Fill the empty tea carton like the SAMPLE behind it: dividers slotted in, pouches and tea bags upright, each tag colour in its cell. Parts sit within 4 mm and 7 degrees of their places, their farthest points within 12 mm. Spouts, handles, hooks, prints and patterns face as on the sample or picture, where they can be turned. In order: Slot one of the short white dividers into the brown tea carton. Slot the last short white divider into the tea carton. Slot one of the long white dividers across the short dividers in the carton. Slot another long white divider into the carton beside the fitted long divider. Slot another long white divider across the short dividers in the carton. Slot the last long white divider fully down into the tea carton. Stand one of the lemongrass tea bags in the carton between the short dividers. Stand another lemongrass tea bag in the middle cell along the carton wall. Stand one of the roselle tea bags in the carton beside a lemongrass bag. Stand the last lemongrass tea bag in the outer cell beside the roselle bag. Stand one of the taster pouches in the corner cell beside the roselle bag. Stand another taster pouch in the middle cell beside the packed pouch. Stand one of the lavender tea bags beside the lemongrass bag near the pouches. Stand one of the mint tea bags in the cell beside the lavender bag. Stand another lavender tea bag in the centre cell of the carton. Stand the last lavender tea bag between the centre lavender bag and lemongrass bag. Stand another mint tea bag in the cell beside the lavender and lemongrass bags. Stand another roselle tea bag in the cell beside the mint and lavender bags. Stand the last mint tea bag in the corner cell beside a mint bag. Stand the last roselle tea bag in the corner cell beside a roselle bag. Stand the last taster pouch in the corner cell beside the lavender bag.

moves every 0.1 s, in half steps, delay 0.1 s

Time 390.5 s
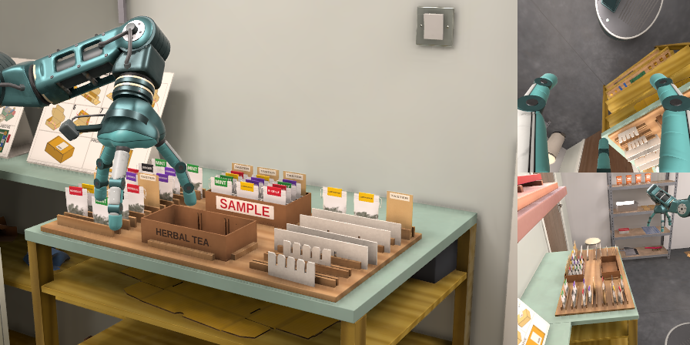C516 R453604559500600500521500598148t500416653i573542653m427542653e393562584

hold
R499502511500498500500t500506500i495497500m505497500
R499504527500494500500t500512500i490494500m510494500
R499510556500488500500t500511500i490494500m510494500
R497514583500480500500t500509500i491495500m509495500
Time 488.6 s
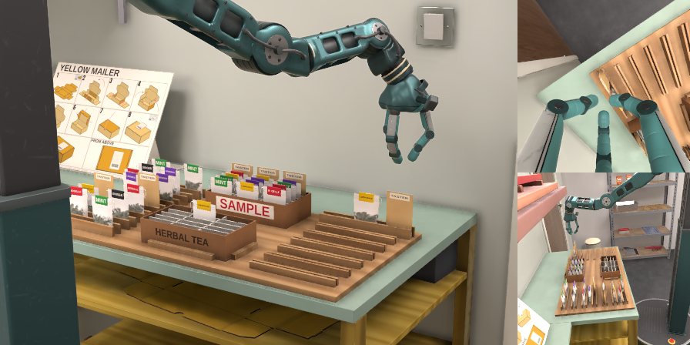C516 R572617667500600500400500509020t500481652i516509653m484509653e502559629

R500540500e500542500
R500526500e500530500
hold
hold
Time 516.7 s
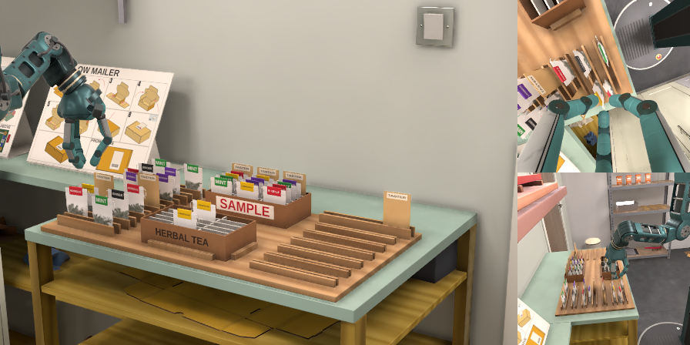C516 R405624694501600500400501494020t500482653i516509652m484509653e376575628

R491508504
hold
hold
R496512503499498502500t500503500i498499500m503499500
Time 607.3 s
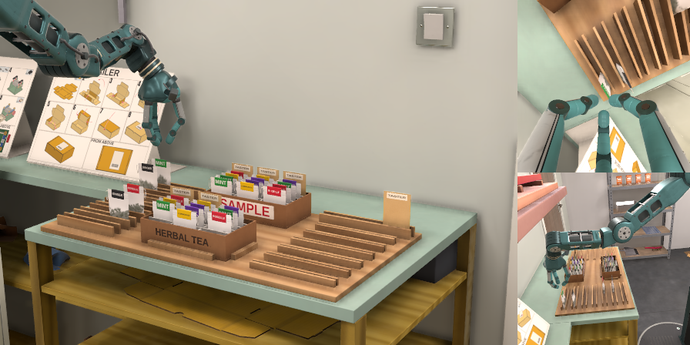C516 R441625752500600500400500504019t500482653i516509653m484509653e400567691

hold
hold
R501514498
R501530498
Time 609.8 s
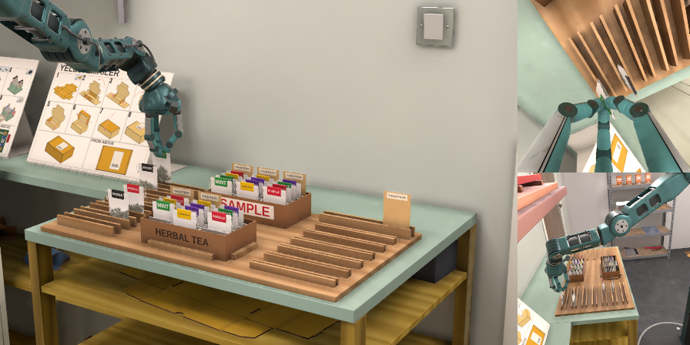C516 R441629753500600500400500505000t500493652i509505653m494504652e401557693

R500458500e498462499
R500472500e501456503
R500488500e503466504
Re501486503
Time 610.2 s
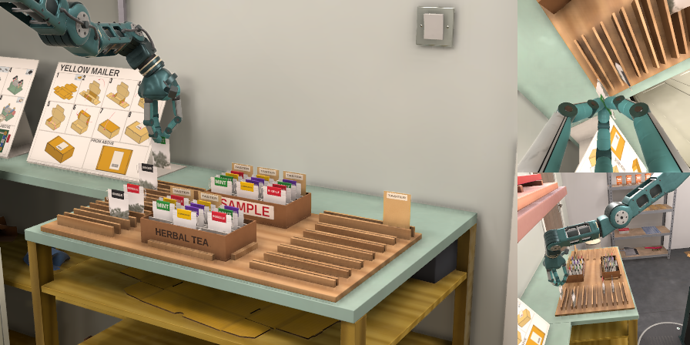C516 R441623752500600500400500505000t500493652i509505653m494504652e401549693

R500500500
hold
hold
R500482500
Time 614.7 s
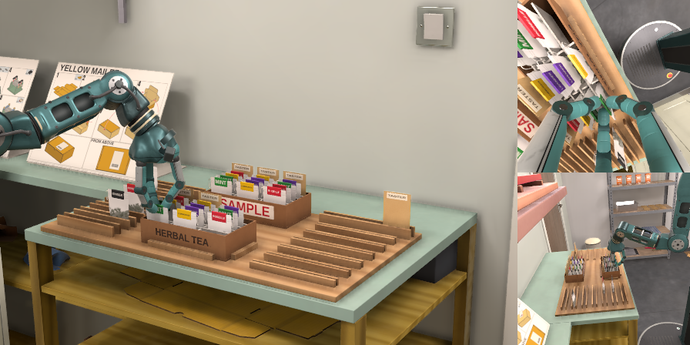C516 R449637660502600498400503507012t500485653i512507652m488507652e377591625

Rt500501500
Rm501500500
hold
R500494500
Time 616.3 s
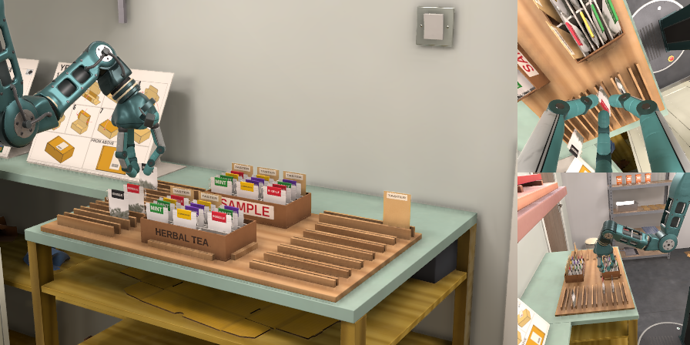C516 R434626694502600499400502505019t500482653i516509652m484509653e385589642

R489498524
R498498508502500501500
R500500500
hold
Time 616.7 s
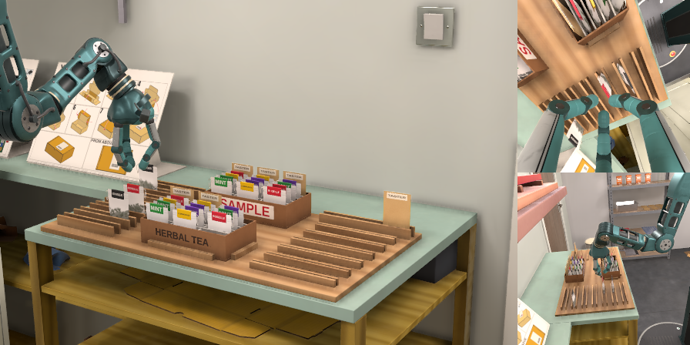C516 R432626699501600500400501505019t500482653i516509652m484509653e385588644

hold
hold
hold
R500514500
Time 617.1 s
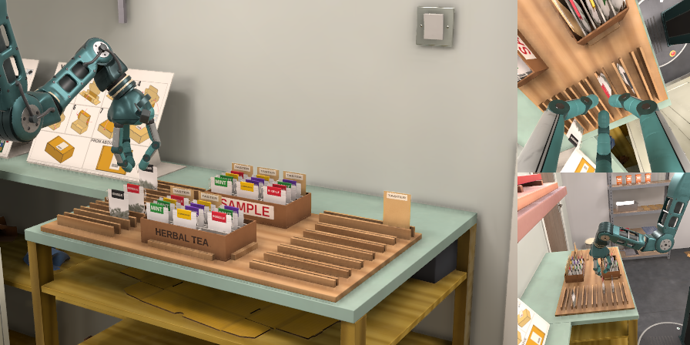C516 R432626699501600500400501505019t500482653i516509652m484509653e385588644

R501528498499500502500
R499540497
R498546499t500504500i498499500m503499500
R498538499t500506500i496498500m504497500
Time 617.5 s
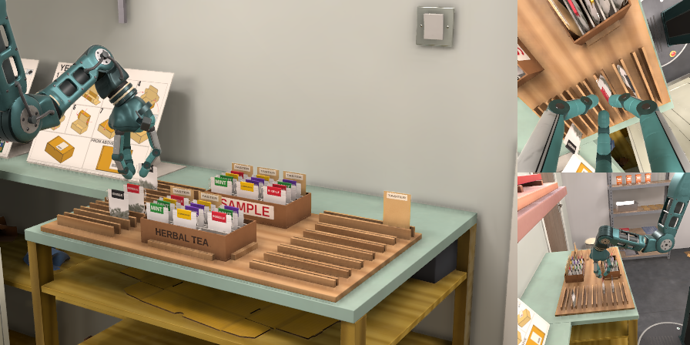C516 R432633699500600500400500505019t500482653i516509652m484509653e385589642

R500526500t500506500
Rt500506500i496498500m505497500
R500504500t500506500i496498500m505497500
Rt500506500i496498500m505497500
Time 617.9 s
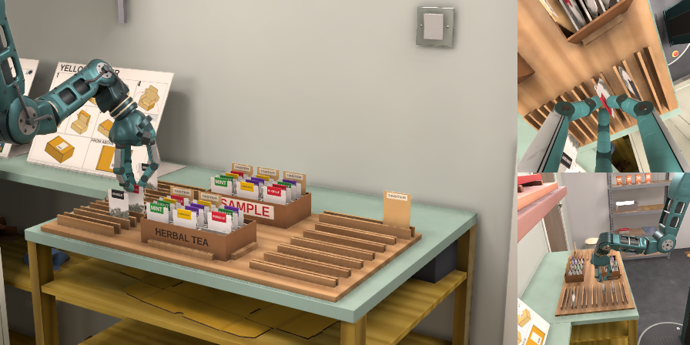C516 R432637699500600500400500505008t500489653i512507652m489506653e384589642

Rt500501500i500500499m505497500
Rt500502499i498499499m502499499
Rt500505497i493496496m505497496
R500498500t500509495i489493494m509495494
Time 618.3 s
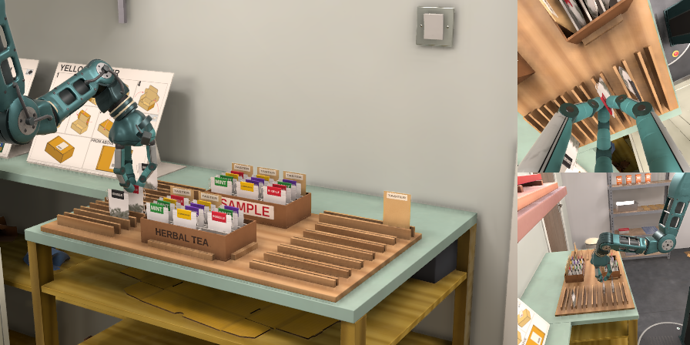C516 R432637699500600500400500505004t500492653i512507653m492505653e384589642

R500484500t500510495i487493494m511493493
R500466500
R500448500
R500438500
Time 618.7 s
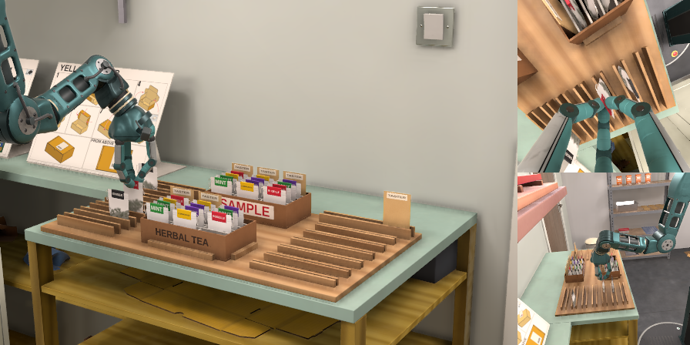C516 R432632699500600500400500505000t500493652i510506653m493504652e385588642

R502432501
R503432499
R506438494
R513446484
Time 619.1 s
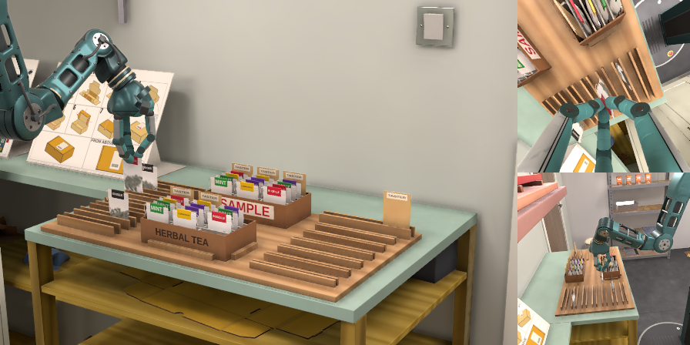C516 R432618699500600500400500505000t500493652i509505652m493504652e387587646

R531466460
R548486438
R559498423
R562500418
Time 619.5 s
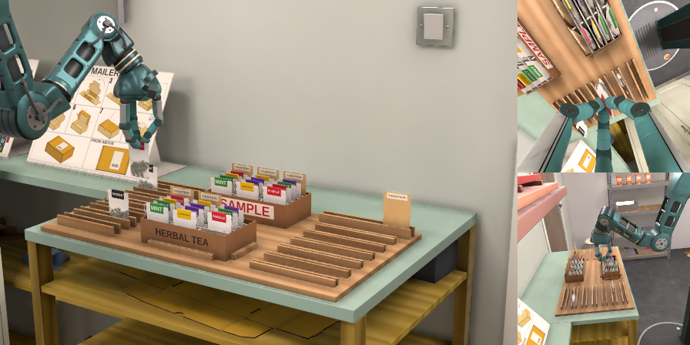C516 R440612689500600500400500505000t500493652i509505652m493504652e389588642

R563500418499502497500
R562500420
R562500420
R563500418
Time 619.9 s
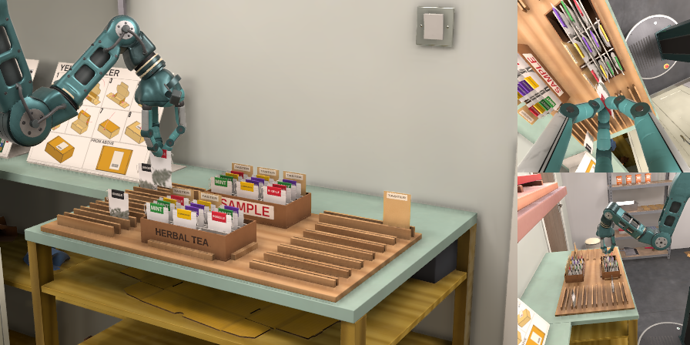C516 R454612671501600500400501505000t500493652i509505652m493504652e392588636

R563500418
R563500418499500497500
R563500418
R559502423
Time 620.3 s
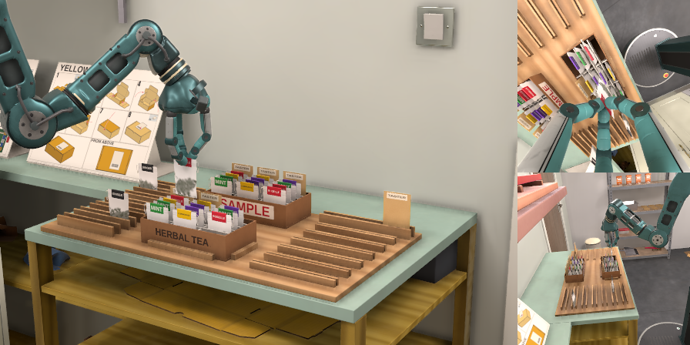C516 R468612653501600500400501505000t500493652i509505652m493504652e398588632

R548512438498502499500
R534526455
R518540476499500497500
R506546494i490493493
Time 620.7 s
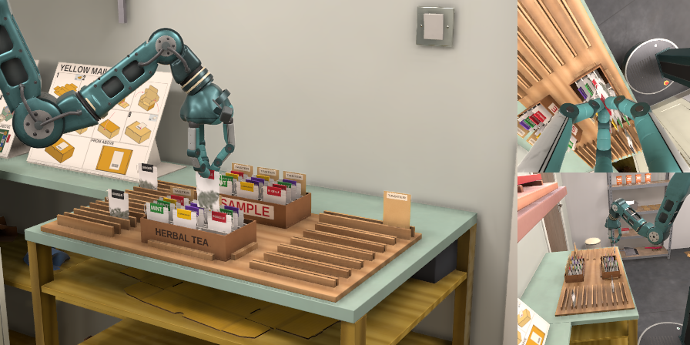C516 R478616641501600500400501506000t500493652i509505652m493504652e400587629

R500532500
R497514501
R500504500
R500502500i490493494
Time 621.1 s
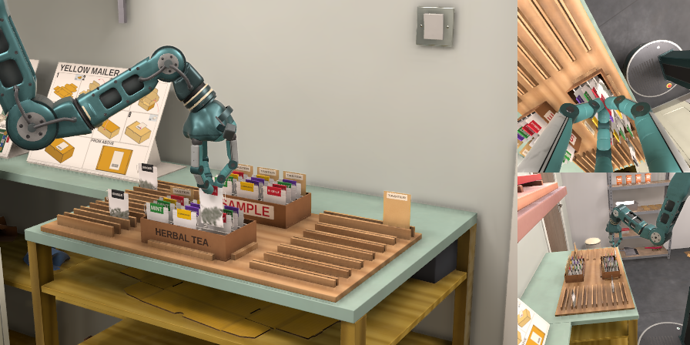C516 R478622640502600499400502506000t500493652i509505652m493504652e398588629

hold
Ri490493494
Ri490493494
R500504500502498496500i490493494
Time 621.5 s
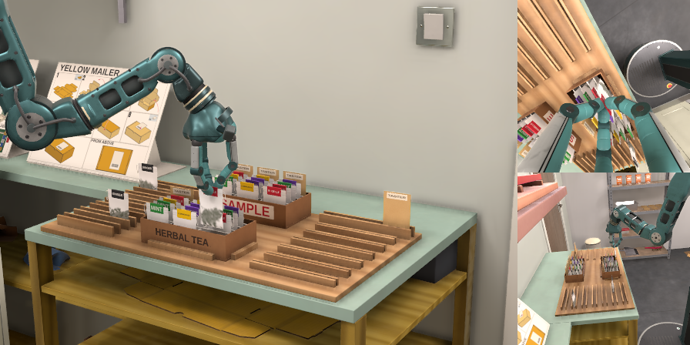C516 R478622640502600499400502506000t500493652i509505652m493504652e398588629

R500510500503494495500i490493494
R500520500503494495500i490493494
R500528500502496496500i490493494
R500538500i490493494
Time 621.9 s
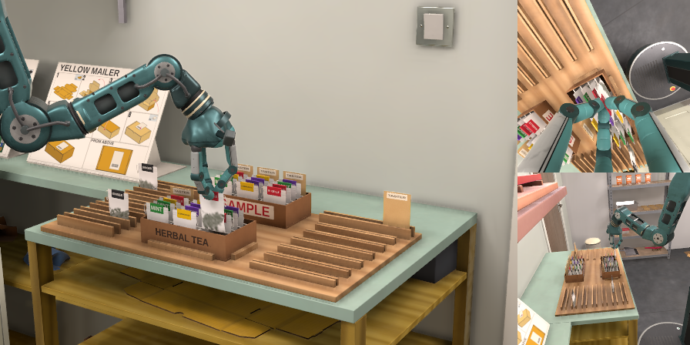C516 R478626640506600501400506502000t500493652i509505652m493504652e395589628

R500546500i490493494
R500546500i490493494
R500538500t500506497i493494496m508496496
R500524500t500502499i497498499m503498499
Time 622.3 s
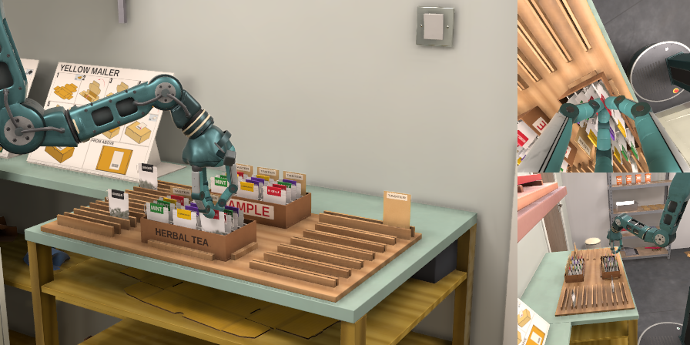C516 R478635640505600501400505502000t500493652i509505652m493504652e393589628

R502510501t500499500i501500500m499500500
Rt500499500m499501500
Rt500498499i501501499m498501499
Rt500498499i502501499m498501499
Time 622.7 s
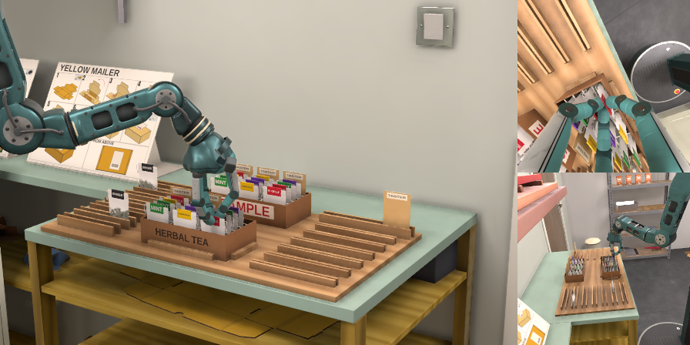C516 R478637640506600501400506502004t500491653i511506653m492505652e393589628

Rt500496500i503502500m496502500
Ri503502500
Rt500496500i501501500
Ri499500500
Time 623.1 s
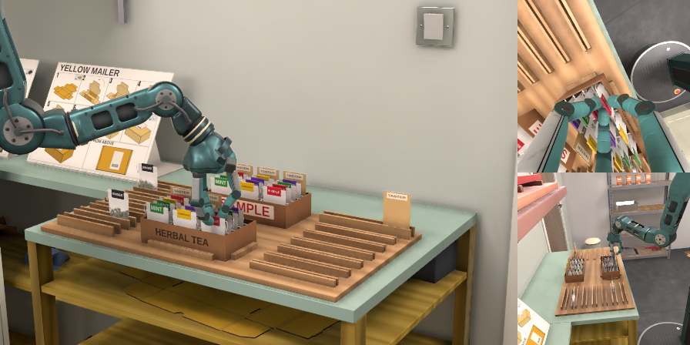C516 R478636640506600501400506502012t500487652i514508652m488507652e393589628

R499498502i498499500
R499486502
R497472505t500496500i502501500m497502500
R486468525500498500500i503502500m496502500
R474474547499496502500
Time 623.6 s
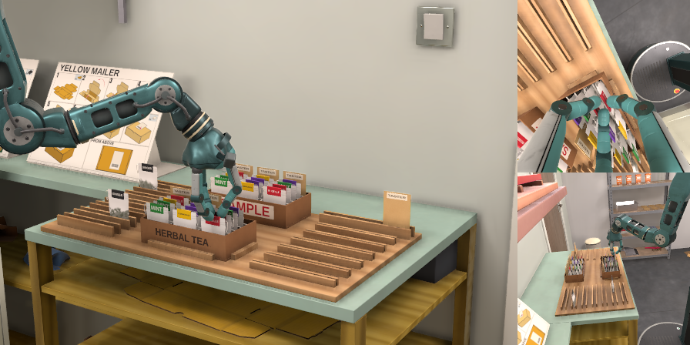C516 R478632642506600501400506502015t500484652i513508652m487508652e393589628

R460480569499496502500
R452484583499494502500
R449486588499494502500
R451484589501494503500
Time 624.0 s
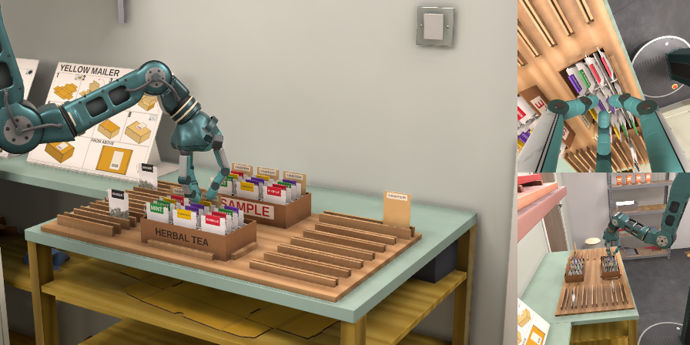C516 R469628657505600501400505498019t500482652i516509652m484509652e389590631

R451484589501494503500
R451484589501494503500
R451486589501494503500
R450486591498494504500
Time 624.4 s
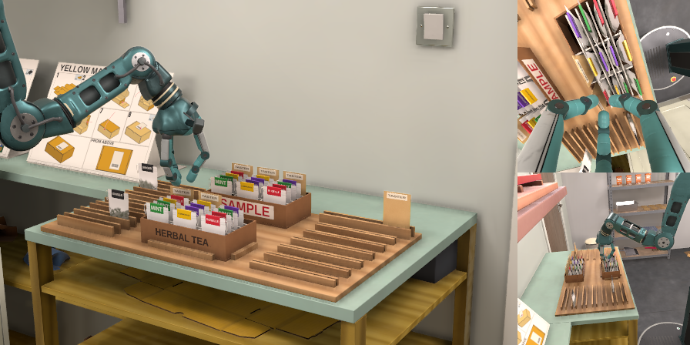C516 R458625677504600501400504494020t500482652i516509652m484509652e389589636

R450484591498494504500
R451484589501494503500
R451486589501494503500
R451486589501494503500
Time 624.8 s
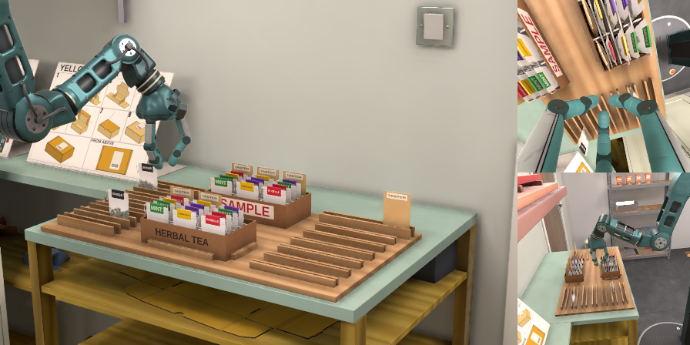C516 R447622696502600500401502490020t500482652i516509652m484509652e391587646

R450484587501494503500
R452484583501494503500
R460488572501496503500
R470490554499496502500
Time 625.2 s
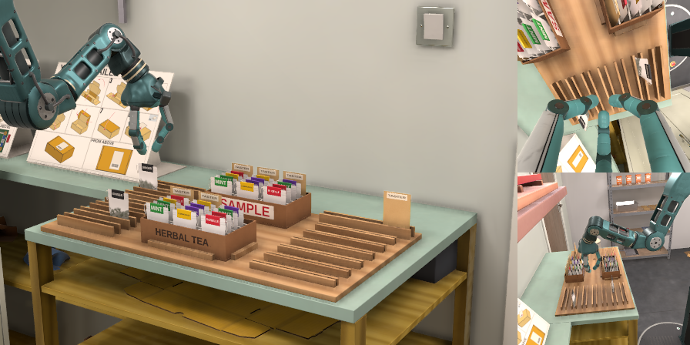C516 R436618715501600500401501485020t500482652i516509652m484509652e391583657

R484494530
R494498511
R499500502502500501500
hold
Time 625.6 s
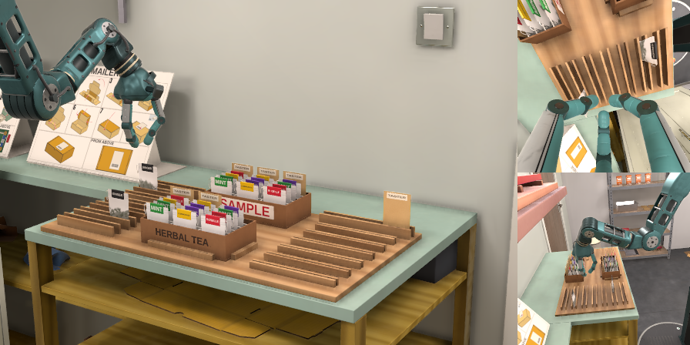C516 R433618720500600499401500484020t500482652i516509652m484509652e391581660

hold
B498500497
B493500489
B485500477
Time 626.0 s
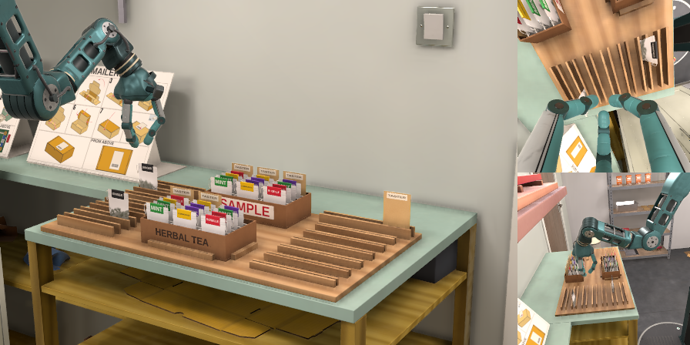C516 R433618720500600500401500484020t500482652i516509652m484509652e391582659

R500496496 B476501464
B469501453
B463502444
R499498497 B458502437
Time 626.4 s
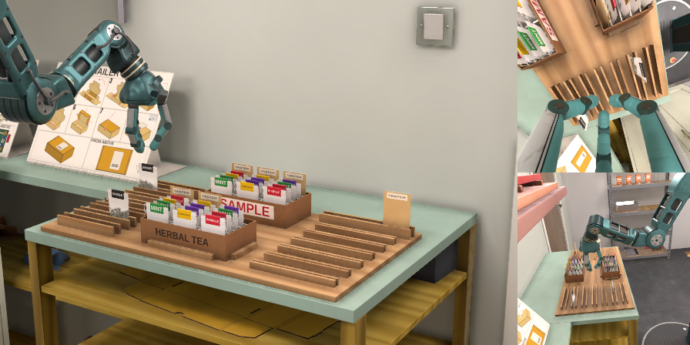C516 R439617702500600500400500496020t500482652i516509652m484509652e389581645

B454503430
B451503426
R498500499 B449504423
B449504424
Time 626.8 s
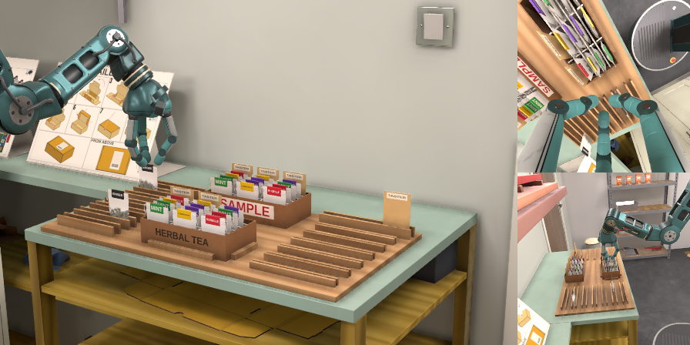C516 R444618669500600500402500517020t500482652i516509652m484509652e383581623

B450504426
B452503430
B456503435
B461503442
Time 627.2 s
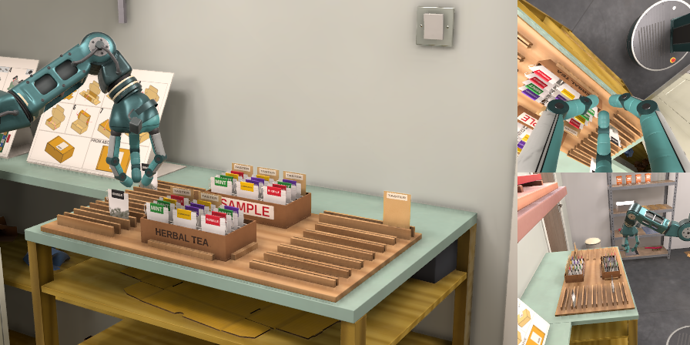C516 R441617633500600500408500539020t500482652i516509652m484509652e372582603

B467502451
B474501463
R503502504 B482501473
B490501484
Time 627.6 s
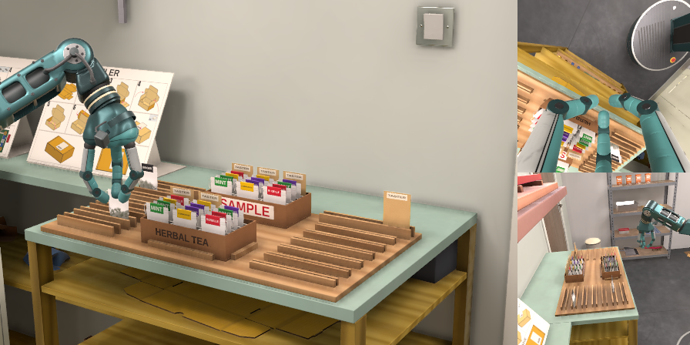C516 R435617611500600500414500551020t500482652i516509652m484509652e363582593

R502502505 B498501492
R503502504 B507501490
B518500477
R505502498 B528500462
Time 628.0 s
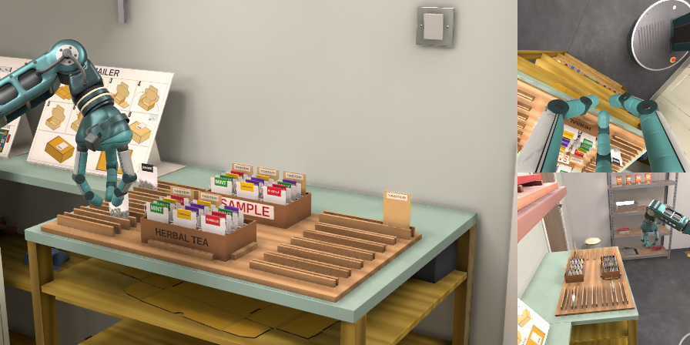C516 R436617609500600500416500554020t500482652i516509652m484509652e366582591

B537499449
B545498439
B552497431
R504502497 B557496425
